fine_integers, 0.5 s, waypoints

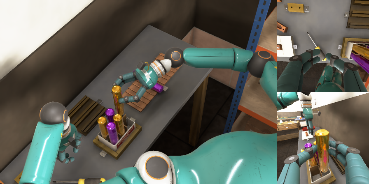R 428 267 204, -30 93 -23, 95 31 1, 26, tips 0 -22 145, 12 21 146, -12 22 146. L 277 460 158, 0 1 -100, 64 -77 -1, 13, tips 0 16 146, 12 -15 146, -12 -14 147. Base. Camera -278 298 1190, 58 -8 -81, -22 -97 -6
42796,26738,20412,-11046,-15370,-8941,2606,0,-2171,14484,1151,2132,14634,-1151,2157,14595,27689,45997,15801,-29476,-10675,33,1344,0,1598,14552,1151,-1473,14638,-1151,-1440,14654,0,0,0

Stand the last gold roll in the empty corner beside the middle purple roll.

42763,27785,16649,-11195,-15445,-8780,1147,0,-535,13848,1151,838,14165,-1152,990,14229,27658,46012,15797,-29477,-10674,34,1431,0,1665,14610,1152,-1507,14616,-1152,-1472,14631,-4,2,0
